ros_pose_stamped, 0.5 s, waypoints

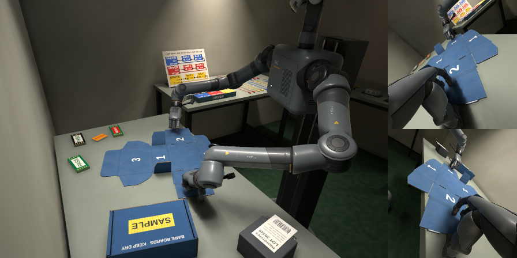R 567 -251 3, 4 13 -99, 23 96 13, 28, tips 17 16 108, 27 77 109, 6 44 75, -13 40 67. L 533 262 3, 5 -11 -99, -36 92 -12, 28, tips 17 -16 108, 27 -76 109, 6 -44 75, -13 -40 67. Base. Camera 643 953 644, -13 -88 -46, -99 13 3
right_pose: {position: {x: 0.5668, y: -0.2511, z: 0.0030}, orientation: {x: 0.119, y: 0.991, z: 0.065, w: 0.014}}
right_gripper: {position: 0.0279}
right_thumb: {thumb_x: 0.0168, thumb_y: 0.0158, thumb_z: 0.1075}
right_index: {index_x: 0.0267, index_y: 0.0767, index_z: 0.1086}
right_middle: {middle_x: 0.0056, middle_y: 0.0436, middle_z: 0.0750}
right_ring: {ring_x: -0.0131, ring_y: 0.0400, ring_z: 0.0668}
left_pose: {position: {x: 0.5329, y: 0.2623, z: 0.0026}, orientation: {x: -0.185, y: 0.981, z: -0.060, w: 0.012}}
left_gripper: {position: 0.0280}
left_thumb: {thumb_x: 0.0168, thumb_y: -0.0156, thumb_z: 0.1076}
left_index: {index_x: 0.0267, index_y: -0.0765, index_z: 0.1090}
left_middle: {middle_x: 0.0056, middle_y: -0.0437, middle_z: 0.0751}
left_ring: {ring_x: -0.0131, ring_y: -0.0401, ring_z: 0.0668}
base: {forward: 0.0000, left: 0.0000, turn_left: 0.000}

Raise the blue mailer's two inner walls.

right_pose: {position: {x: 0.5664, y: -0.2416, z: 0.0150}, orientation: {x: 0.106, y: 0.991, z: 0.080, w: 0.011}}
right_gripper: {position: 0.0281}
right_thumb: {thumb_x: 0.0171, thumb_y: 0.0163, thumb_z: 0.1077}
right_index: {index_x: 0.0267, index_y: 0.0763, index_z: 0.1083}
right_middle: {middle_x: 0.0056, middle_y: 0.0436, middle_z: 0.0754}
right_ring: {ring_x: -0.0131, ring_y: 0.0407, ring_z: 0.0664}
left_pose: {position: {x: 0.5326, y: 0.2524, z: 0.0157}, orientation: {x: -0.176, y: 0.981, z: -0.077, w: 0.013}}
left_gripper: {position: 0.0279}
left_thumb: {thumb_x: 0.0173, thumb_y: -0.0158, thumb_z: 0.1082}
left_index: {index_x: 0.0266, index_y: -0.0766, index_z: 0.1090}
left_middle: {middle_x: 0.0056, middle_y: -0.0437, middle_z: 0.0752}
left_ring: {ring_x: -0.0131, ring_y: -0.0401, ring_z: 0.0672}
